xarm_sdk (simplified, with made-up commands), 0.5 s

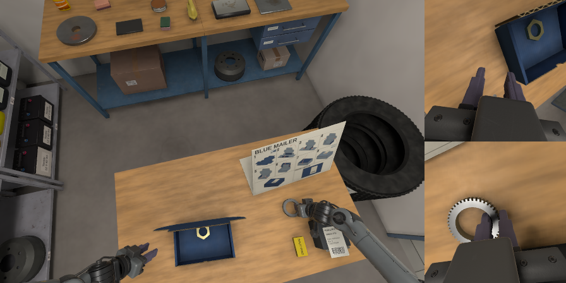R 312 -395 16, 17 4 -98, 24 -97 0, 15. L 75 231 140, 26 -37 -89, -32 -91 28, 34. Base. Camera 216 6 998, 36 4 -93, 11 -99 0
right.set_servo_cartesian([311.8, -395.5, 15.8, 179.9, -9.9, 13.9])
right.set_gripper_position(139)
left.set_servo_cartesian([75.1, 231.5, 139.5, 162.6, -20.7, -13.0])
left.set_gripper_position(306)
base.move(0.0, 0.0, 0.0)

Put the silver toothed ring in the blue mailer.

right.set_servo_cartesian([307.6, -389.7, 52.5, 179.8, -9.9, 13.8])
right.set_gripper_position(2)
